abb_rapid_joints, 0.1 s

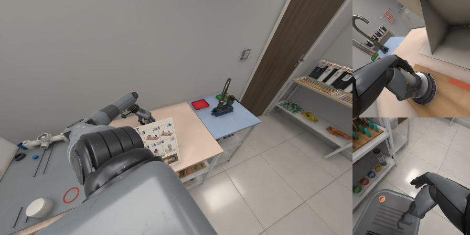R joints -14 13 -32 52 -149 16 -162, 190 -65 578, -37 37 -85, 90 -9 -43, 96, tips 17 -13 122, 29 106 123, 6 107 125, -18 107 121. L joints -29 57 27 72 103 -72 -87, 257 653 906, 0 1 -100, -79 61 0, 41, tips 17 -18 123, 26 -76 124, 6 -76 124, -13 -40 64. Torso joints 808. Base. Head 54 46. Camera 97 66 1564, 41 56 -72, 81 -59 0
T_ROB_R: MoveAbsJ [-14.5,12.8,-32.5,52.3,-148.5,16.0,-162.3], vmax, fine, tool0;
T_ROB_R: g_MoveTo 96.0;
T_ROB_R: Set_thumb [16.9,-12.7,121.9];
T_ROB_R: Set_index [29.1,106.0,123.5];
T_ROB_R: Set_middle [5.6,107.1,124.6];
T_ROB_R: Set_ring [-18.0,106.9,121.1];
T_ROB_L: MoveAbsJ [-29.0,56.8,26.9,72.4,102.8,-72.1,-86.5], vmax, fine, tool0;
T_ROB_L: g_MoveTo 41.5;
T_ROB_L: Set_thumb [17.3,-18.1,123.3];
T_ROB_L: Set_index [26.2,-75.7,124.5];
T_ROB_L: Set_middle [5.6,-76.5,124.1];
T_ROB_L: Set_ring [-13.1,-40.1,64.2];
Set_torso [807.7];
Set_base [0.0,0.0,0.0];
Set_head [54.0,45.8];

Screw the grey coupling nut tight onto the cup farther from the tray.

T_ROB_R: MoveAbsJ [-14.4,12.7,-32.5,52.2,-148.5,16.0,-162.3], vmax, fine, tool0;
T_ROB_R: Set_thumb [16.8,-12.7,121.9];
T_ROB_R: Set_index [29.1,105.9,123.5];
T_ROB_R: Set_middle [5.6,107.0,124.6];
T_ROB_R: Set_ring [-18.0,106.8,121.1];
T_ROB_L: MoveAbsJ [-15.6,61.2,18.3,58.3,101.3,-88.7,-110.2], vmax, fine, tool0;
T_ROB_L: g_MoveTo 26.5;
T_ROB_L: Set_thumb [18.3,-44.1,116.3];
T_ROB_L: Set_index [25.2,-62.7,121.5];
T_ROB_L: Set_middle [5.6,-61.5,120.1];
T_ROB_L: Set_ring [-13.1,-40.1,61.3];
Set_base [0.2,0.0,0.0];
Set_head [53.9,45.8];
